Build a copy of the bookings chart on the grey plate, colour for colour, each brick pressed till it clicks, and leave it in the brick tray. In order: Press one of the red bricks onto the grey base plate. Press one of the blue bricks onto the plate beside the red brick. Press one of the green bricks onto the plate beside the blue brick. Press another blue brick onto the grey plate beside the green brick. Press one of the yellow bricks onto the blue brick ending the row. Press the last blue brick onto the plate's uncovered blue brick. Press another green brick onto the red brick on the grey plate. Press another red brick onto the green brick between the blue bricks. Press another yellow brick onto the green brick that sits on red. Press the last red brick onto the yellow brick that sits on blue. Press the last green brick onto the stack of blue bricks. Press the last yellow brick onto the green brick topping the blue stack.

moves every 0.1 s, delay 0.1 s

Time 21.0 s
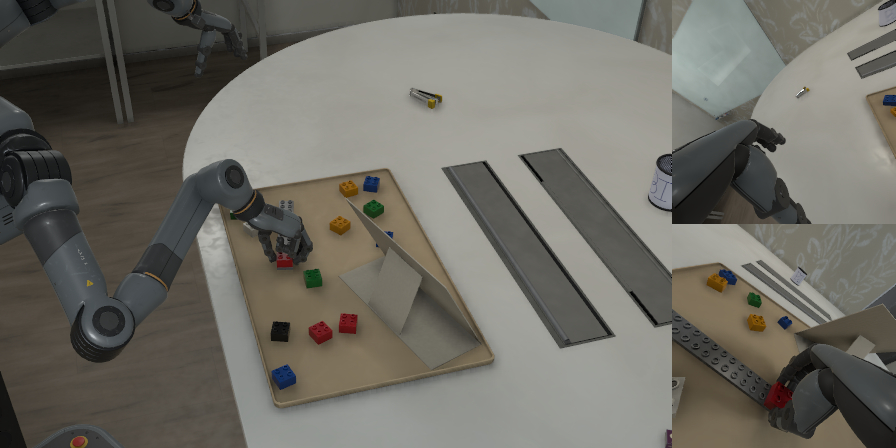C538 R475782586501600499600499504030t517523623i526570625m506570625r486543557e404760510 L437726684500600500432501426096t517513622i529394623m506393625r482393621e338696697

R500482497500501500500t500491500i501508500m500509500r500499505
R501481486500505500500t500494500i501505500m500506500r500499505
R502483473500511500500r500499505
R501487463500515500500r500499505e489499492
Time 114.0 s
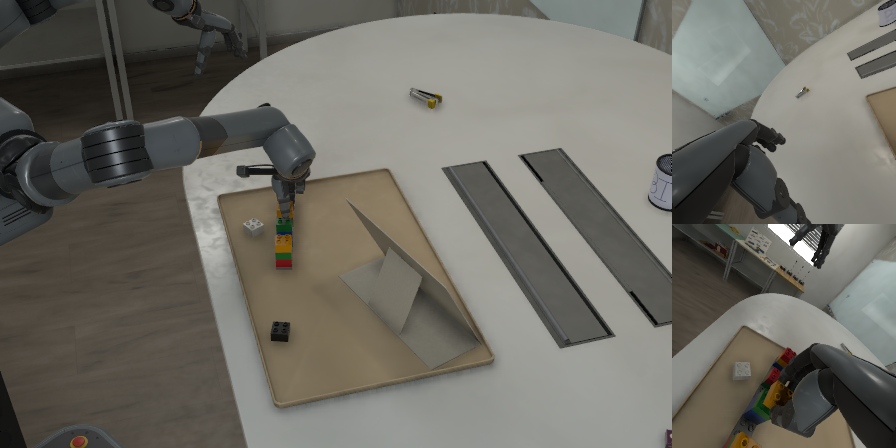C538 R476764601500600500496500600025t517527623i526569625m506569625r487541560e420681524 L437726684500600500432501426096t517513622i529394623m506393625r482393621e338696697

R499502501t503528490i499485496
Rt504529490
Rt504530489i499484495m500484494r500500499
hold
Rt504532487i499483495m500483493
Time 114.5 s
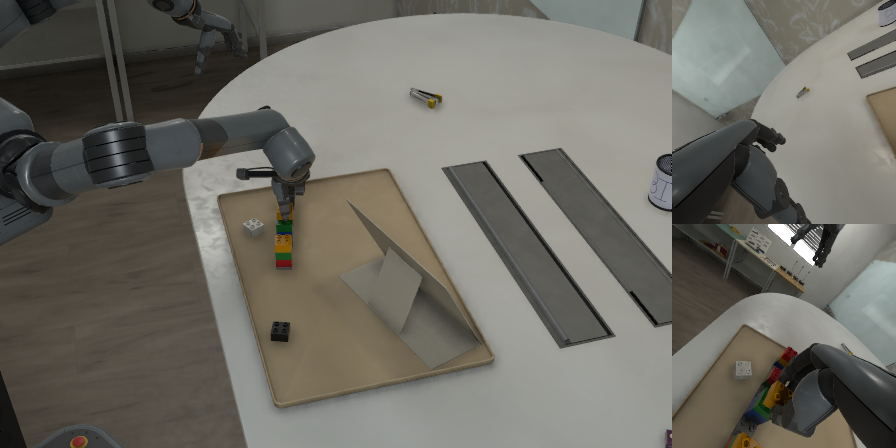C538 R476765602500600500496500600025t517527623i526569625m506569625r487542558e420681523 L437726684500600500432501426096t517513622i529394623m506393625r482393621e338696697

R498502500
R497503499500501500500t505534486r500501499
R498504499i499482494m500482492e500502497
R499504499t505535485e501505495
